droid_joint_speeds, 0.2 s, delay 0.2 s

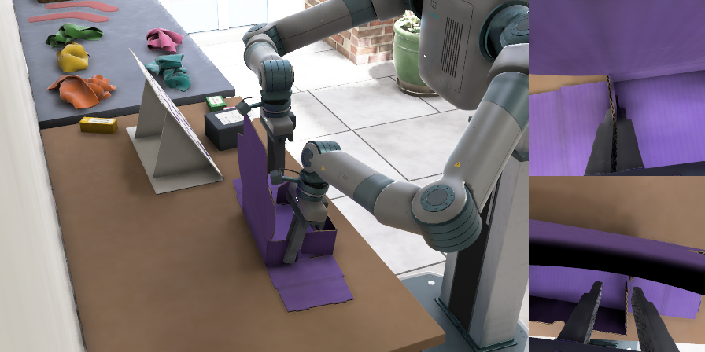R joints 65 23 -77 110 69 -100 84, 519 -46 120, 1 0 -100, -2 -100 0, 41. L joints 59 38 -87 115 46 -82 77, 552 155 21, 27 -1 -96, -2 -100 0, 2. Torso joints 760. Base. Camera 937 1271 959, -24 -82 -52, -96 29 -1

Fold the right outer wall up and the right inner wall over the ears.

[0.01, 0.54, 0.01, 0.18, 0.08, 0.15, -0.31, 0.85, 0.00, 0.00, 0.00, 0.00, 0.00, 0.00, 0.00, 1.00, -0.002, 0.000, 0.000, 0.00]
